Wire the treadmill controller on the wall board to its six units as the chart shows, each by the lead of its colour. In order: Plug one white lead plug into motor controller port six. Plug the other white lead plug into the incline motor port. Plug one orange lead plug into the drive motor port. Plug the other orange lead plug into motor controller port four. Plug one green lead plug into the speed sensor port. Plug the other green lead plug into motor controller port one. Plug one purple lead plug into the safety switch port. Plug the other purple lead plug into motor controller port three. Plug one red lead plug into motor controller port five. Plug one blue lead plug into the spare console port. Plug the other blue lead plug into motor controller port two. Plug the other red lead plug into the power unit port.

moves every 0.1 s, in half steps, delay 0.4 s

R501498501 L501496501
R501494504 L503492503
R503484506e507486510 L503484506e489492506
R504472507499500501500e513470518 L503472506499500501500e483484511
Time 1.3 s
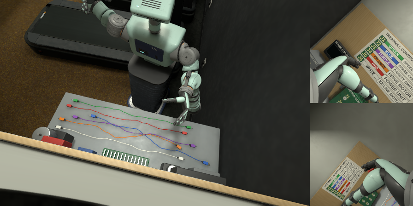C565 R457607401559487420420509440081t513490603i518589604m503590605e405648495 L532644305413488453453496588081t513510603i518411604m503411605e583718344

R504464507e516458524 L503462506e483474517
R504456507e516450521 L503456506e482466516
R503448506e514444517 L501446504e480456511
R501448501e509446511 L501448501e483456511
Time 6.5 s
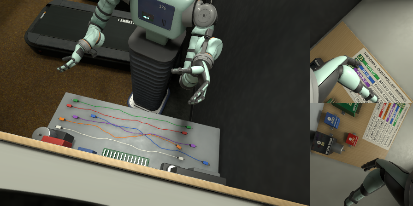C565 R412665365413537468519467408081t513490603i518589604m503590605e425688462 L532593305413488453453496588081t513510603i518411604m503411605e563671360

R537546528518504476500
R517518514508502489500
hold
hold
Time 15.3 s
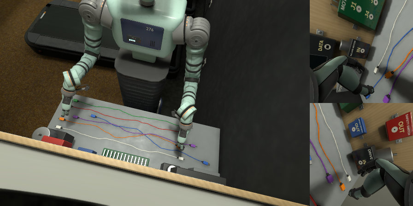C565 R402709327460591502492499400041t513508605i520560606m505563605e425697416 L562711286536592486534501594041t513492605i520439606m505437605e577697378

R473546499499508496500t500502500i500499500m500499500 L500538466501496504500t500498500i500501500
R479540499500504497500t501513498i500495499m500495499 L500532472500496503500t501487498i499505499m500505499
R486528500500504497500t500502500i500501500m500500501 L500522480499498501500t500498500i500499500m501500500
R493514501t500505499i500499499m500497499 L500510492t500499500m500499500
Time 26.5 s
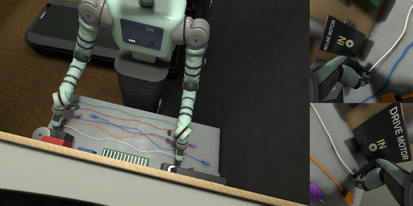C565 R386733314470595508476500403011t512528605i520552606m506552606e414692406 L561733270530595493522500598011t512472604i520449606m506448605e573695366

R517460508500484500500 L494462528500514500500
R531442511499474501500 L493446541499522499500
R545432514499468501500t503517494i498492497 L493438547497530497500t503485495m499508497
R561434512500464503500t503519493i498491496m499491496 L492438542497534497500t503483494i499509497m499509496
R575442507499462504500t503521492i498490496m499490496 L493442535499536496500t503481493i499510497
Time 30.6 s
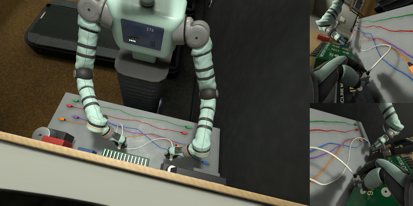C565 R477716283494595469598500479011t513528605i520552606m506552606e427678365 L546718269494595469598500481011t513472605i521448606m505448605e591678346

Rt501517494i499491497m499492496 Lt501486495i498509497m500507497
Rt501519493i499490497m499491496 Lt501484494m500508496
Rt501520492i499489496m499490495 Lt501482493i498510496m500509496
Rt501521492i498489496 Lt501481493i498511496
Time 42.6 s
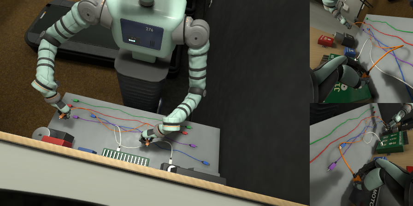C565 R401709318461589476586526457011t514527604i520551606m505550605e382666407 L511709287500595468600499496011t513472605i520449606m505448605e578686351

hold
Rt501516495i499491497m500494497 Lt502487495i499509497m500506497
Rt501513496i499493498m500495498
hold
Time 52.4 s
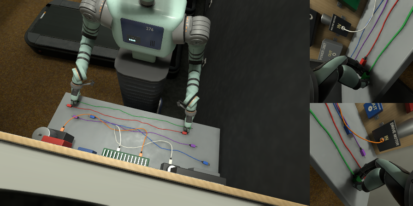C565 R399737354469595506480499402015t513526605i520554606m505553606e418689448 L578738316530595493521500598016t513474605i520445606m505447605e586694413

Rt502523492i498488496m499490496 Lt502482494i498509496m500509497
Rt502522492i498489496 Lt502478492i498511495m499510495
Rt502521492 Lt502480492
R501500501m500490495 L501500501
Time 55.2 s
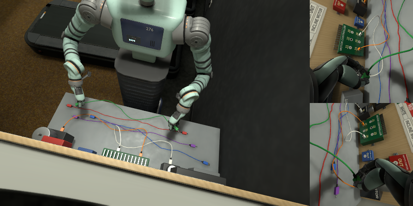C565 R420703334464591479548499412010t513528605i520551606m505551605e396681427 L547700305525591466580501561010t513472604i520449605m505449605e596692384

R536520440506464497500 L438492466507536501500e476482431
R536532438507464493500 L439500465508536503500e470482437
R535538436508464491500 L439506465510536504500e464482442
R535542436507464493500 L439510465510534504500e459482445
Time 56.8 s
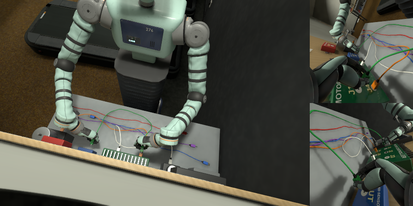C565 R440720289493595469598500478011t513528605i520551606m505551605e404674376 L507700279493595469598500478010t513473604i520449605m505449605e575678340

R494496483499498501500 L497498483
R497498486499498501500 L499496487497500500500
R500496489 L499496490
R500496492 L499496490
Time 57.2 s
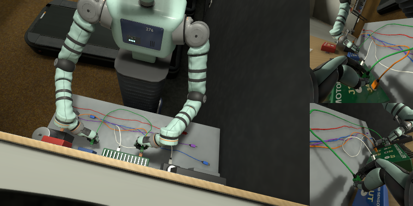C565 R440720288494595468598500480011t513527605i520551606m506551606e405673375 L507701278493595469598500479011t513473605i520449606m506449605e574678339

hold
Rt501518494i498490497 Lt501484494i499509497m499508496
Rt501520492i498489496m499492496 Lt501482494i499510497m499509496
Rt501522492m499491496 Lt501480492m499510495
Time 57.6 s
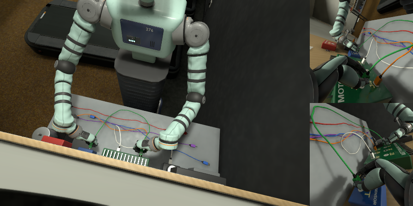C565 R439720284494594467598500481011t513527605i520551606m506551605e406672371 L506701274493595468598500478011t513472605i520449606m506449605e572676337

R499498499t502525490i497486495m499489495 Lt502477491i498512496m499512495
R497498494t503532483i496482492m499485492 L501498496t503469484i496516493m498516492
R496498490t503533483i496481492 L501500490t503468484i496517493
R491498480 L501502476m499517492
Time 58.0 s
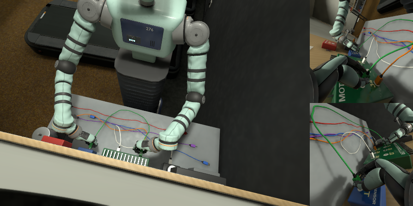C565 R439720284494594467598500481011t514527605i521551606m506551605e407672371 L506700273493594468598500478011t513472604i520449606m506449605e572676337

R489500472m499484492 L501502467
R491500475 L503502472
hold
Lt503469484i497519492m501517491
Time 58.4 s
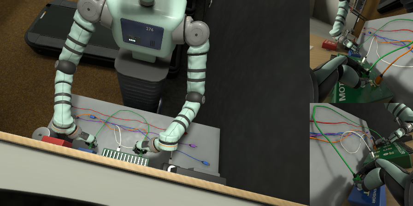C565 R439720283494594467598500481010t514529604i520551606m505551605e408671370 L506701273493595468598500478010t513471604i519449606m503449605e571676336

hold
hold
R496500490 L501502493
R500498497t502525489i497486495m504487494 L501500501t500476489i498514494m496514493
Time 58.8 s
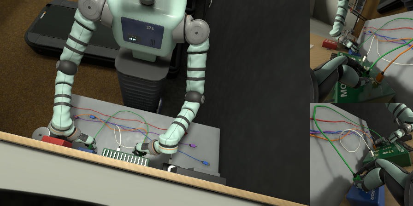C565 R438720281494594467598500482009t514529604i521551606m500551605e410670367 L506700271493594468597500478010t514470604i520448606m504448606e569674334

R501498499t501509497i499495498m502496498 L500498500t500491497i499505498m498505498
Rt500499500i500501500m499500500 L500498500t501500500i500499500m500499500
Rt499499500i500502500m497501500 Lt500501500i499498500m501498500
Rt499499500i500502500m498502500 Lt500501500i499498500m501498500
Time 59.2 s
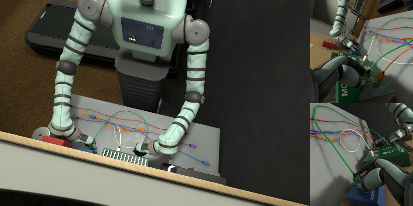C565 R438720281494594467598500482009t514529604i521551606m500551605e409670367 L505700270493594468598500478010t516471604i520448606m509449606e569674334

Rt499499500i500503500m499503500 Lt500502500i499498500m501498500
Rt499495499i499506499m499507500 Lt499505500i500495500m500495500
Rt499493499m500511500 Lt497507500i500495500m499494500
Rt499494500m502512501 Lt497505500m499496500
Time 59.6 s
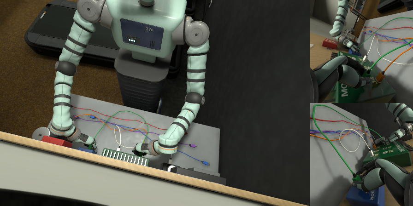C565 R439720281494594467598500481013t515527605i521552606m502552605e408671368 L505700270493594468598500478013t516472605i521447606m508447606e570674335

Rt499498500i499501500m504512501 Li500499500m498499500
R501496501m504508501 Lm497501500
Rm504502501 Lt499500500
Rm501495500
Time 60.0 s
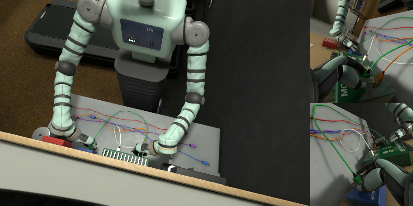C565 R438720281494594467598500481021t514522604i521557605m501554604e408671368 L505700270493594468598500479022t516477605i520442606m509442606e570674335

Rm500493500
R501492504m499494500 L501494504
R503474511 L503474511
R504456524497504500500 L506454525499496501500
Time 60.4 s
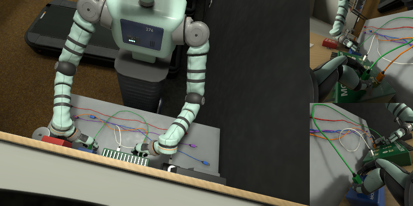C565 R438720281494594467598500481029t513520604i520558605m505566605e408671368 L505701270493594468598500479025t513479605i520441606m506442606e570674335

R507452547496514501500m500499500 L510450549494484500500e528516522
R513456569493524501500 L514456571492474500500e536530541
R512464576490530501500e465524575 L524464575490468501500e541532546
R505474572492534503500e478526571 L533476566492466500500e538528546
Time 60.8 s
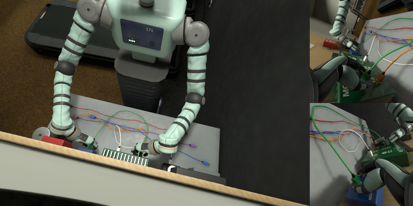C565 R439718282494594467598500481026t513520604i520558605m505559605e407670369 L505698271493594468598500479025t513479605i520441606m505442606e571674335

R493482561494536503500e486522562 L547490549494464500500e536524546
R483488548496536501500 L558498532497464500500e536520549
R478492543497536500500 L568506519499464499500e534516548
R473496541499536501500 L574510511499462499500
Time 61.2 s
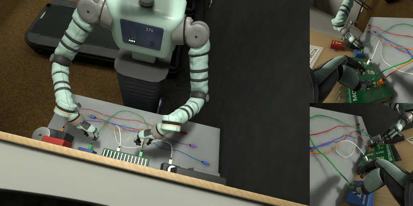C565 R441708294486592464594500465025t513520604i520558605m505558605e398674383 L509689284499592461600500496025t513479605i520441606m505442606e580679343

R470498538499536501500 L576512508499462499500
R468498536499536501500 L579512508499462499500
R465498536500536503500 L579512508499462499500e524512549
R465500536500536503500 L579514508499462499500e517512548
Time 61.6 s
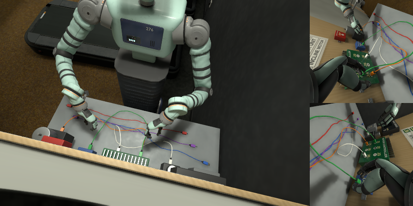C565 R437706306475591466580500440025t513520604i520558605m505558605e396678397 L522688292510591459597500524025t513479605i520441606m505442606e588684354

R468502533500536500500 L578514507500464497500e516510547
R465504530500536500500 L576514505499464496500
R463508528500536500500 L576520502499462499500
R465512527500536500500 L575528501500462500500
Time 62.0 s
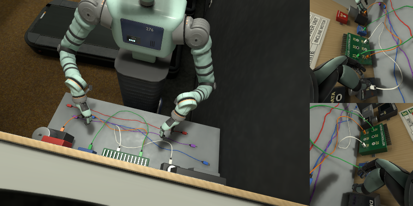C565 R429706315465590474560500420025t513520604i520558605m505558605e397682407 L540691293522590463586500551025t513479605i520441606m505442606e595687365

R466518523501536499500 L572540498501462501500
R466524520501536496500 L568552494501462504500
R465532516500536494500 L559562488503466506500
R465540510500536494500 L549570484504470507500
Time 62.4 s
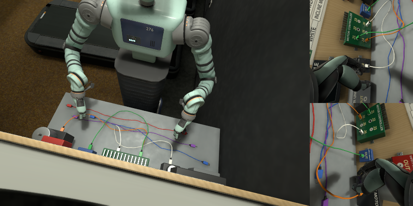C565 R421707322460590484536499407025t513520604i520558605m505558605e401686414 L557696294532590470568500573025t513479605i520441606m505442606e599688375

R465548504500534492500 L542574483503472508500
R466554500500532489500 L537576483504474510500
R473548499501526490500 L531566486503478508500
R480538497500520492500 L523552489501482507500
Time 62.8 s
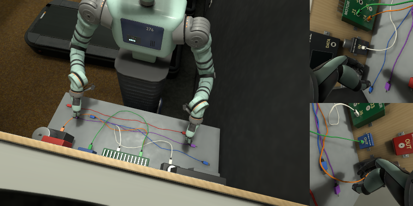C565 R413713327461592496508499400025t513520604i520558605m505558605e407690419 L572707293535592481545501589025t513479605i520441606m505442606e599690383

R490520499499512496500 L513530493501490504500
R497504500
hold
hold
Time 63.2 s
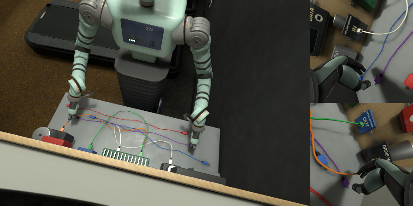C565 R406725327468595505484500401025t513520604i520558605m505558605e412692420 L581724289531595491526500596025t513479605i520441606m505442606e595692384

hold
hold
L500496503
R500496503
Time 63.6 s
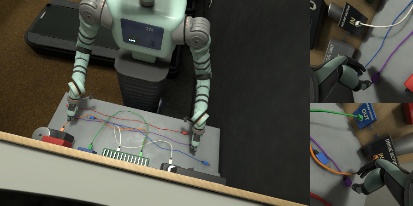C565 R405728327470595506479500402025t513520604i520558605m505558605e413693420 L583728288530595493522500598025t513479605i520441606m505442606e594692384

L500498503
hold
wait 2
R499516501 L499514501
R499532501 L497530500
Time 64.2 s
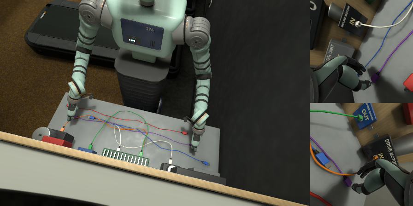C565 R405727327470595506479500402025t513520604i520558605m505558605e413693420 L583728288530595493522500597025t513479605i520441606m505442606e594692384

R501532501 L497532500
R501528501 L499528501
R500524503 L500522503
R500520503t500502500i500497500m500497500 L500518503t500497500i500505500m500504500
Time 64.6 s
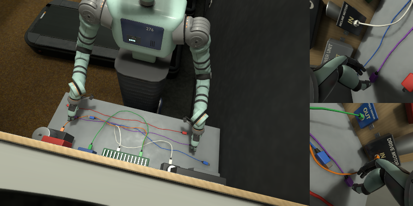C565 R405729327470595506479500402025t513520604i520558605m505558605e413693420 L583729288530595493522500598025t513479605i520441606m505442606e594692384

R500512500t500504500i500495500m500495500 L499510501t500495500i500507500m500506500
Rt500504500m500495500 L499502501t500495500i500507500
Rt500504500i500495500m500495500 Lt500495500i500508499m500506499
R500502503t500504500i500494500m500495500 Lt500495500i500509499m500506499
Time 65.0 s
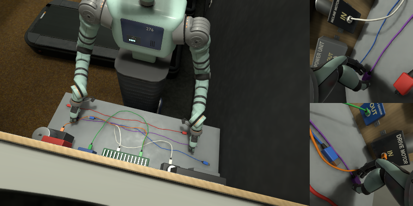C565 R405737327470595506479500402025t513520604i520558605m505558605e414693420 L582737288530595493522500598025t513479605i520441606m505442606e593693385

Ri500494500m500495500 Lt499500500i500508499m500502500
Rt500499500i501493499m500499499 Lt500496499i499503499m500502499
Ri500492499m500500499 Lt501488496i499505498m500504498
Ri500492499 Lt502480493i498508496m499508496
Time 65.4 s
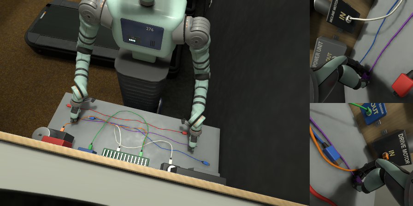C565 R405738327470595506479499402016t513525604i520555606m505552606e414693420 L582737288530595493522501597014t513475605i520448606m505448606e593693385

Rt500506499i499497499m500497499 Lt502479492i498510496
Rt501513497i499494497m500494498 Li498511496m499509496
Rt502520494i498491496m500491497 Lt502481493
R500500503t502520493m499491496 L501500501
